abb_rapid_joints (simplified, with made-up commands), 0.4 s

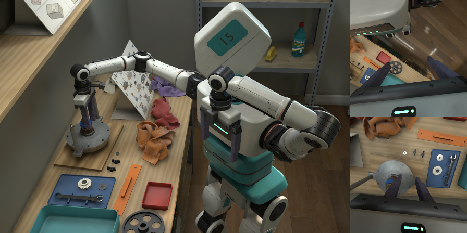R joints 105 78 -94 81 92 -101 52, 427 -545 215, 0 1 -100, 75 66 1, 48. L joints 156 36 -104 107 -33 101 -110, 271 139 447, 0 0 -100, 0 100 0, 128. Torso joints 391. Base. Camera 951 866 1330, -46 -65 -61, -80 60 -4
T_ROB_R: MoveAbsJ [104.9,78.0,-94.1,80.6,91.8,-100.7,51.6], v10, fine, tool0;
T_ROB_R: g_MoveTo 48.1;
T_ROB_L: MoveAbsJ [155.6,36.4,-103.6,107.1,-32.6,101.1,-109.9], v10, fine, tool0;
T_ROB_L: g_MoveTo 128.0;
Set_torso [391.2];
Set_base [0.0,0.0,0.0];

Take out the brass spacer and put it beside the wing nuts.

T_ROB_R: MoveAbsJ [108.0,76.4,-94.8,62.6,87.8,-103.1,34.7], v300, fine, tool0;
T_ROB_L: MoveAbsJ [155.5,36.5,-103.6,107.4,-32.7,100.8,-109.8], v10, fine, tool0;
Set_torso [392.9];
